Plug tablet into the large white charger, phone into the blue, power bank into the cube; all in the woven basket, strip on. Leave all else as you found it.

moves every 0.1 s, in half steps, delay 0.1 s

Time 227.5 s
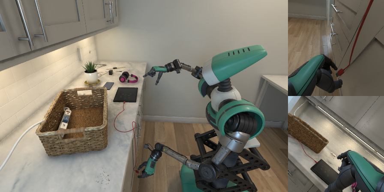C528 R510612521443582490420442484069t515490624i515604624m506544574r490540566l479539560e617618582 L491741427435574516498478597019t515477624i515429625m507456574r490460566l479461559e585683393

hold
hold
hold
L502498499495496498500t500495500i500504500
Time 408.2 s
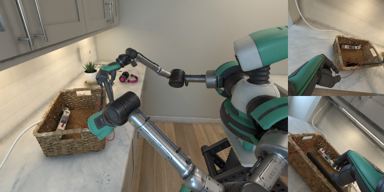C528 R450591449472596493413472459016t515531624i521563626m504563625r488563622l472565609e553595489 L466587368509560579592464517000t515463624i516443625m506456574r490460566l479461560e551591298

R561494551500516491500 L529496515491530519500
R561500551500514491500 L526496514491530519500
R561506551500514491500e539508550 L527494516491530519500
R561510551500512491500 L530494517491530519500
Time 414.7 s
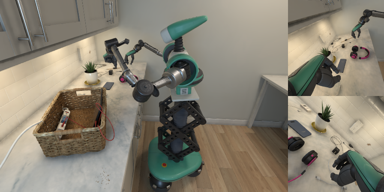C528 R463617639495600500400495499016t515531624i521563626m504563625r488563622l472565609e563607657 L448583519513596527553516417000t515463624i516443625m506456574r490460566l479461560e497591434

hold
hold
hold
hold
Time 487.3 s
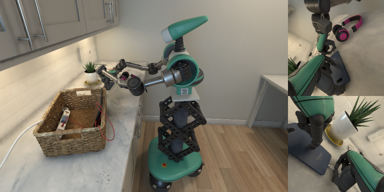C528 R425648596494597522401491513000t518538607i520551608m506545564r490543557l478541551e520626628 L421641558486598511490510401044t517493624i515413626m506456574r490460567l479461559e486605478

R496502495 L499526498
R497502493 L500526500
R496502491
R497502488500500500500 L499526503t502496500
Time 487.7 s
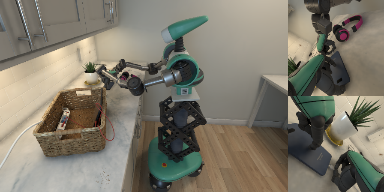C528 R425648595494597522401491513000t517538607i520551608m506545564r490543557l478541551e520626628 L421641558486598511491510401044t517494624i515414626m506456574r490460567l479461559e486605478

Lt502495500
Li502505500
Lt501493500
Lt501492500i502503500
Rt503516490i503486489
R497502488t505524483i505479482r500499500 L500526500t501491500i502503501
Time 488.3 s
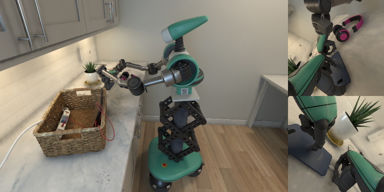C528 R425648595494597522401490514000t516538607i519551608m506545564r490543557l478541551e519626628 L420641559486598511490510401045t518496624i515415625m506456574r490460567l479461559e486605479

R498502486t506529477i506475476 L502526504i502502501
R498502481r500500499 L501526506t502491500
R497502479t506529475i507474474m500500499 L501526506t502490500i502501501
R495502480 L502526508t502489501i502500501
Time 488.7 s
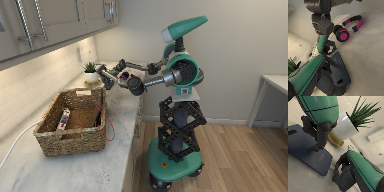C528 R425648594494597522401490514000t516539607i519552609m506545564r490543556l478541551e519626627 L420641559486598512491510401045t518497624i516417625m506456574r490460567l479461559e486605479

R497502479t507529475 Lt502488501i501498501
Lt502486501
Lt502484500i501495500
Lt502484500i501494500
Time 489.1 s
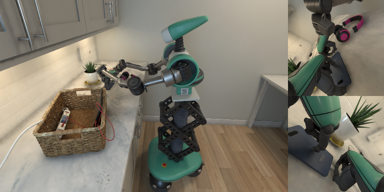C528 R425648593494597522401490514000t516541608i519553609m506545563r490543556l478541551e519626627 L420641559486598511491510401046t518497624i516417625m506456574r490460567l479461559e486604479

Lt502484500i501494500
Lt502484500i501493501
R496502491 L502526504t502484500
R497502497 L502526499t501483500i500492501
R496502502 L501526497i500492500
R496502506 L499526498t502486500
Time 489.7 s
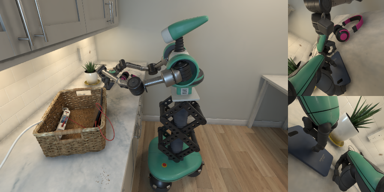C528 R425648593494597522401490514000t516540608i519553609m506545563r490543556l478541551e519626627 L420641558486598511491510401043t518493624i515413626m506456574r490460567l479461559e486605478

hold
Lt502490500
Li501500500
Lt502492500i501501500
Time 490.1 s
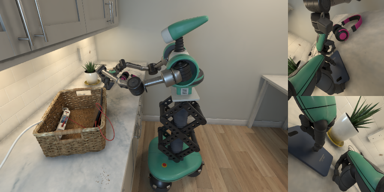C528 R425648594494597522401490513000t516540608i519553609m506545563r490543556l478541551e519626627 L420642558486599510490509401042t518489625i515408625m506456574r490460567l479461559e486604479

Rt507528475 L499524503t501493500i501502500
Rt505520483i505481482m500500502r500499502l501500501 L500514500t501494499i501503500
Rt502503495i501499494m500499504r500498506l501499503 L500502500t501495499i501504500
Rt501487498i498514498m500497508r500498505l501497506 L500494500t501496500i501505501
Rt501484500i498517499m500499509r500498507l501498507 L499486498t501497500i501507501
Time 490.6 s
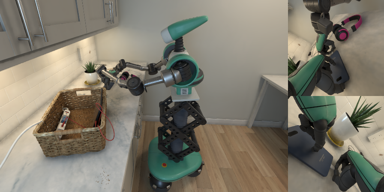C528 R425648594494597522401491513000t516540607i519553608m506545564r490542558l478541552e519626628 L420642558487599509491508401042t518489624i515408625m506456574r490460567l479461559e485604478

Rt501482502i498517502r500499505 L500478496t500498500
Rt500492501i499506501 L501474493t499503500i500501500
Rt500499500m500500502r500500502l500500501 L499474494t496506500
L498476496t496507500i499499500
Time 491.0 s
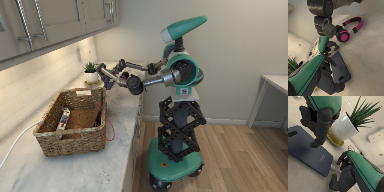C528 R425648594494597522401491513019t517523607i517570608m506544573r490540565l479539559e519626628 L420637557487599509491508401037t518488624i516414626m506456574r490460567l479461559e485602478

Ri500499500 L499484498
hold
hold
hold
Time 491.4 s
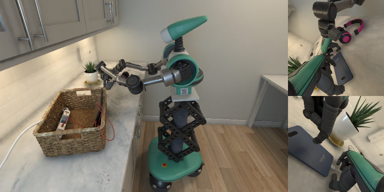C528 R424648594494597522401491513016t517525606i517569608m506543574r490540566l479539559e519626628 L420634556487599509491508401044t515494624i515413626m506456574r490460567l479461559e485601477

hold
hold
R504498498
Rt500501500
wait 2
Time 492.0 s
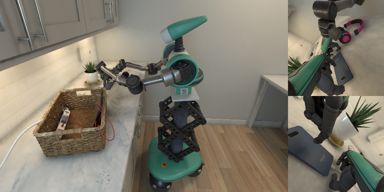C528 R425648594494597522401491513015t517525606i517569608m506543574r490540566l479539559e520626628 L420634556487599509491508401044t515494624i515413626m506456574r490460567l479461559e485601477

R502494504 L503490501
R502488504 L503480501
R502482504 L500470500e494482496
R502476504 L499468498e494478496
R501462506 L499468498
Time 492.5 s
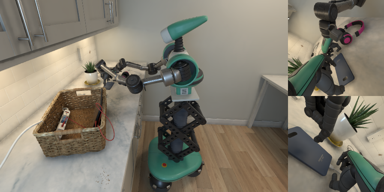C528 R425645595494597522401491513015t517526606i517569608m506543574r490540566l479539559e519625628 L420630557487599509490508401044t515494624i515413626m506456574r490460567l479461559e484598477

R501446506 L500468500
R502432504 L502472499
R502428504 L500474500
R501452502 L500484500
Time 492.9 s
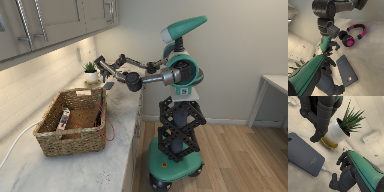C528 R425633596494597522401490513015t517526606i517569608m506543574r490540566l479539559e515621628 L420624556487599509491508401044t515494624i515413626m506456574r490460567l479461559e483596477

hold
R500498500
hold
Li500499500
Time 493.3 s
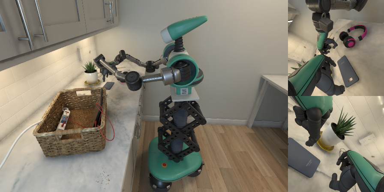C528 R425629596494597522401491513015t517526606i517569608m506543574r490540566l479539559e514620628 L420622556487599509491508401044t515494624i515413626m506456574r490460567l479461559e483595477

Lt500502500i501497500m500500504
Lt500508501i504491501m499495523
Lt500514500i506486500m498472544
Lt500515499i506488499m499448544
Lt500511498i505491498m500448527
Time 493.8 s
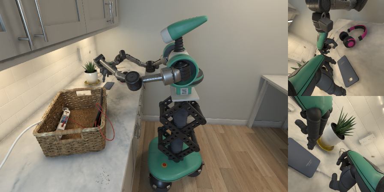C528 R425629596494597522401491513015t517526606i517569608m506543574r490540566l479539559e514620628 L420622556487599509491508401076t515507624i520399626m504433618r490460567l479461559e483595477

Lm503462508
Li502497499m502482500
hold
R503498505i500499500 L500500500500498500500t500498501i501503501m500503500
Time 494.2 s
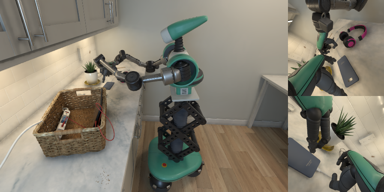C528 R425629596494597522401491513015t517526606i517569608m506543574r490540566l479539559e515620628 L420622556487599509491508401096t515512623i523395625m506395625r490460567l479461559e483595477

R512488530498500501500 L502500504502484499500t500492502i500505501m500505500
R523478560496500500500e529488544 L503502507501470497500t500494501i500504500m500505500
R528476575496498500500 L502504510500464496500t500494501m500505500
R528484580496498500500 L502504510500462496500t500496500
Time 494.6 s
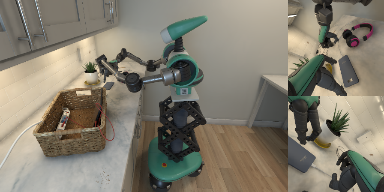C528 R428626604494598520401491514015t517526606i517568608m506543574r490540566l479539559e518619633 L420623557487599507505508400090t515507624i523404627m506400625r490460567l479461559e483597475

R528490580496498500500 L502504508501462497500i500497498
R530494579495498498500 L502504508501462497500i500496498
R530496579495500498500 L502504510503462497500t500499500i500494498m500503500r500500499
R528498580494500501500 L502504510502462495500t501481502i500504501m500511500r500500498l500500499
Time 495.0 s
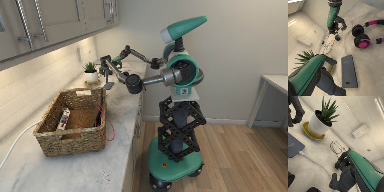C528 R435624623494599516401492513015t517526606i517568608m506543574r490540566l479539559e531616645 L421624559489599504536508407084t515503625i523405627m506403625r490460566l479461559e484598472

R528500580 L502504510500462496500t500501500i501496498m500499500r500500499l500500501
R528498580496500500500 L502502510501462497500t500504499i501496498m500497500l500500501
R527498578495498498500 L502504508501462497500i501494498m500494500r500500501e499494503
R527498578495498498500 L502504508502462495500i500495498
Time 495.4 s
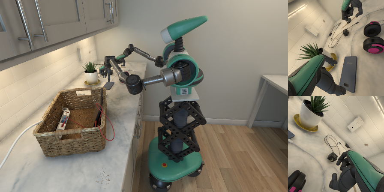C528 R441625640494599512401493512015t517526606i517568608m506543574r490540566l479539559e542613652 L421625561491600502561507421082t515502625i523405627m506404625r490460566l479461560e484598472

R528498580496500500500 L502502508502462495500
R528500580496500500500 L503504507500462496500
R528500580496500500500 L502504510500464496500t500486502i500498500m500507500r500499499l500500499
R528500580496498500500 L502504510501464497500t501470500i500506501m500514499r500500497l500500497
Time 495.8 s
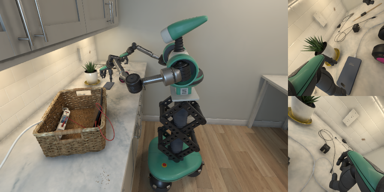C528 R447625657494600508401493512015t517526606i517568608m506543574r490540566l479539559e551610655 L422626563494600501580505440081t515501625i523405627m506405625r490460566l479461560e484598475

R527500578496498500500 L502504508501462497500t502461497i499513502m500519498l501500497
R527502578496500500500 L502504508500462496500t500512498i501496498m500493500r500500501l500500501
R527508578495500498500 L500504509500462496500t499526499i501492497
R527518578495500498500 L502504508500462496500i501489497
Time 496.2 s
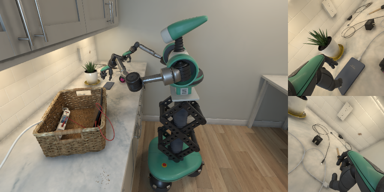C528 R452625674495600504401494512015t517526606i517568608m506543574r490540566l479539559e555610656 L422627565497600500594503465069t515492626i523408628m506408626r490460565l478461559e484597481

R527528573496500500500 L502504508500462496500
R523534564496500500500 L502504508501466497500i500494498e499488531
R514524540 L501502506499478498500i500495498
Li500495498
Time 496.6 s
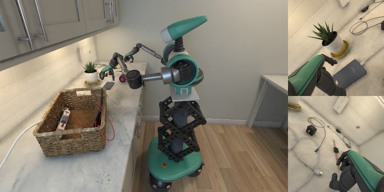C528 R457632687495600500401495512015t517526606i517568608m506543574r490540566l479539559e556611655 L422628567499600500599501488084t515503624i523405627m506403625r490460566l478461560e484596488

R500498500 Lt500488501i500497499m500506500r500500499l501500499
L501498497t501475501i500503501m500512500r500500497l501500497
Lt501469499i500508501m500515499
Lt500511499i501496498m500494500r500500501l500500501
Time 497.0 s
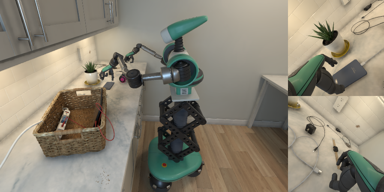C528 R457631687495600501401495512015t517526606i517568608m506543574r490540566l479539559e556611655 L422628566499600500599501488063t515487626i523407628m506411625r490460564l479460558e484595488

R502520490 Li501494497l500500502
R505560469500502500500e524532485
R506580460500504500500
R506570466500504500500
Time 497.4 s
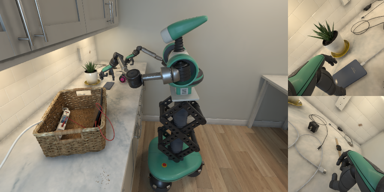C528 R458640683495600501401495513015t517526606i517568608m506543574r490540566l479539559e558614654 L422628566499600500599501488084t515502625i524403625m506403625r490460566l479460559e484595488

R503550479
R500532491
R499516498
R500506500
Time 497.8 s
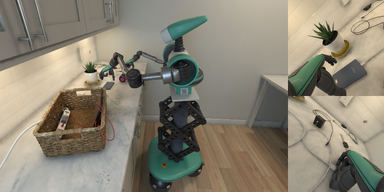C528 R458649679495600501401495514015t517526606i517568608m506543574r490540566l479539559e562620650 L422628566499600500599501488085t515503624i524403625m506403625r490460566l479460559e484595488

hold
hold
Rt500504500i500495500
R500500500
Ri500495500
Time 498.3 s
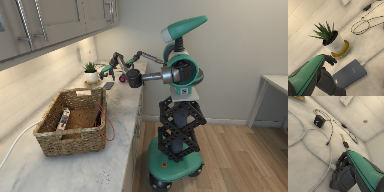C528 R458649679495600501401495514010t517528606i518565608m506543574r490540566l479539559e562620650 L422628566499600500599501488085t515503624i524403625m506403625r490460566l479460559e484595488

Rt501503501i501495500
Rt500502501i500495500
Rt500502500i500495500
Rt500503500i501495500
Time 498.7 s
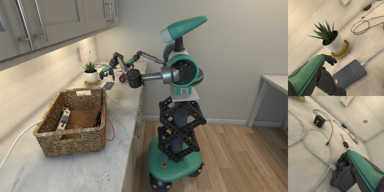C528 R458649679495600501401495514005t517531606i518559608m506543574r490540566l479539559e562620650 L422628566499600500599501488085t515503624i524403625m506403625r490460566l479460559e484595488

R500500500t500503500i501495500
Ri501495500
Rt500501499i500498498m500500499r500500499
Rt501503498i501496497m500500497r500500497l500501498
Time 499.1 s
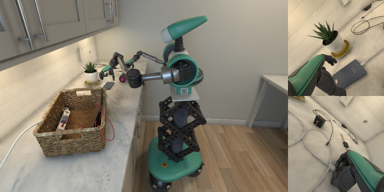C528 R458649679495600501401495514002t517532607i519556609m506543574r490540566l479539559e562620650 L422628566499600500599501488085t515503624i524403625m506403625r490460566l479460559e484595488

Rt501504497l501500497
Rt501505498i501495498m500500497r500500497l501500497
Rm500500497r500500497l501501498
Rm500500497r500500497l501500498
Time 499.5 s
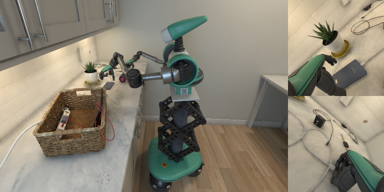C528 R458649679495600501401495514001t518534606i519556608m506543570r490540562l479539556e562620650 L422628566499600500599501488085t515503624i524403625m506403625r490460566l479460559e484595488

R500498500m500500497r500500497l500500498
R499492498
R499486498t500504498m500500497r500501497l500500498
R499478498
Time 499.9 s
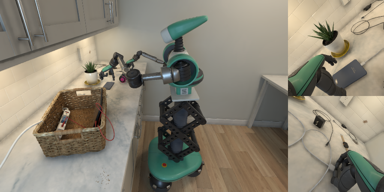C528 R458648679495600501401495514000t518534606i519556608m506543568r490540560l479539554e562620650 L422628566499600500599501488085t515503624i524403625m506403625r490460566l479460559e484595488

R501472497t500505498i500495498m500500497r500501498l500501498
R502466499t500503499i500496499m500501498r499501499
R500466500i500497499m500501500r499502500l500501500
R500476500m500500502r500501501l500500501
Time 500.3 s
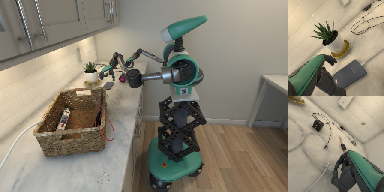C528 R458642679495600501401495514001t517534607i519555608m506544564r490541557l479540552e561619651 L422628566499600500599501488085t515503624i524403625m506403625r490460566l479460559e484595488

Rt501503498r500500502l500500502
Rm500500502
hold
R500498500t501504498m500500501r500500501
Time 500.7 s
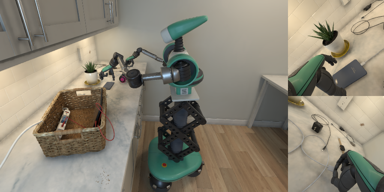C528 R458640679495600501401495514000t517534607i519555608m507544567r490541559l478540554e561617652 L422628566499600500599501488085t515503624i524403625m506403625r490460566l479460559e484595488

R500488500t501505497i501496498m500500499r500500499l501500499
R502478499m500501498r500501498l501501498
R502482499t501506497i501495498m500500497
Rm500501498r500501498l500501498
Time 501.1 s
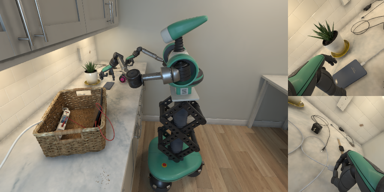C528 R458638679495600501401495514000t518535606i519554608m507544565r490542558l479541553e560617653 L422628566499600500599501488085t515503624i524403625m506403625r490460566l479460559e484595488

Rt500504498l500500499
hold
hold
hold
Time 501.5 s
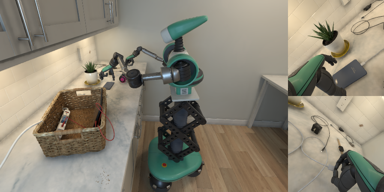C528 R458637679495600501401495514000t517535606i519554608m507545564r490542557l478541552e560616653 L422628566499600500599501488085t515503624i524403625m506403625r490460566l479460559e484595488

L495540509500498500500
L491574518500496500500
Rm500499501r500500501l500500501 L492574517
L496548511
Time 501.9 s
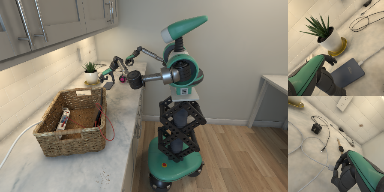C528 R458637679495600501401495514000t517535606i519554608m507545564r490542557l478541552e560616653 L421639569500600499599500490085t515503624i524403625m506403625r490460566l479460559e485600491

L499530503
L500518500
hold
hold
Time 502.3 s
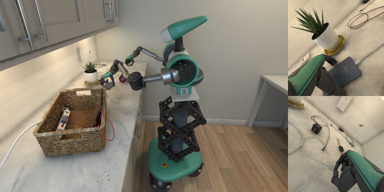C528 R458637679495600501401495514000t517536606i519554608m507544565r490542558l478541552e560616653 L420643570499600500599501490085t515504624i524403625m506403625r490460566l479460559e486601492

hold
hold
hold
hold
L502504499t500497500i500504500m500503500
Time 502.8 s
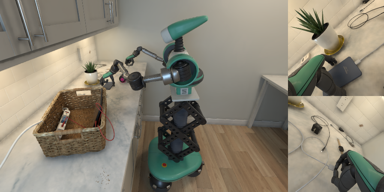C528 R458637679495600501401495514000t517536605i519554608m507544565r490542558l478541552e560616653 L420643570499600500599501490086t515504624i524403625m506403625r490460566l479460559e486601492

L502500499t500495500i500506500m500505500
L500500500502500499500t500495500i500506500
L499500498t500494500i500506500m500506500
Lt500494500i500506500m500505500
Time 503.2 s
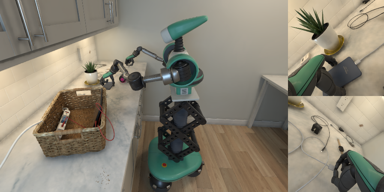C528 R458637679495600501401495514000t517536605i519554608m507544565r490542558l478541552e560616653 L420643570499600500599501490077t515500624i524409625m506407625r490460566l479460559e486601492

Lt500494500i500506500m500505500
Lt500494500i500506500m500505500
Lt500499500i500501500m500505500
Lm500505500
Li500499500m500505500
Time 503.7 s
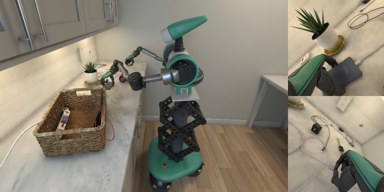C528 R458637679495600501401495514000t517536605i519554608m507544565r490542558l478541552e560616653 L420643570499600500599501490069t515498624i524413625m506414625r490460566l479460559e486602492

Lt500489500i499505500m500503500r500500499l500500499
Lt501479500i499510500m500507499r500500497l500500497
Lt501471498i499514500m500511499
Li499513499m500512498r500500497
Li499514499m500513498r500500497l501499498
Ll501499498
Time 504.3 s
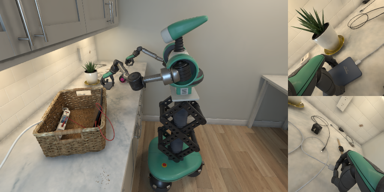C528 R458637679495600501401495514000t517536605i519554608m507544565r490542558l478541552e560616653 L421643570499600500599501490065t515495624i524415625m506414625r490460562l479460556e486602492

Lt502472497r500500497l501499498
hold
Lr500499497l500500498
hold
hold
Lr499499498l500499498
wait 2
L500492500m499512498r500498499
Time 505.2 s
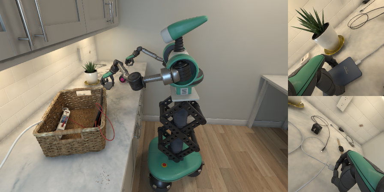C528 R458637679495600501401495514000t517536605i519554608m507544565r490542558l478541552e560616653 L421643570499600500599501490065t515495624i524415625m506415625r490458556l478458551e486602492

L501484497
L499472498
L500464500
L503458501
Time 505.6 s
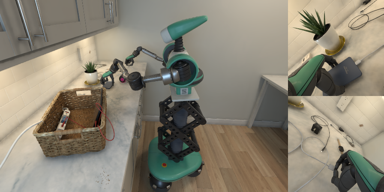C528 R458637679495600501401495514000t517536605i519554608m507544565r490542558l478541552e560616653 L420639569499600500599501490065t515495624i524415625m506415625r490457556l478458551e485600491

L502458499
L500472500
hold
hold
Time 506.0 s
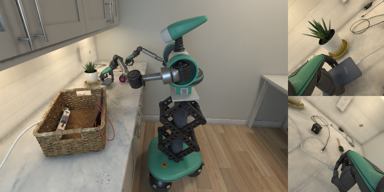C528 R458637679495600501401495514000t517536605i519554608m507544565r490542558l478541552e560616653 L421633569499600501599501490065t515495624i524415625m506415625r490457556l478458551e485598491

hold
hold
R511474515505500502500 L509470500500500504500e495484494
R521450530510500507500 L517440503500500509500
R525436535512500508500 L521426503501500511500
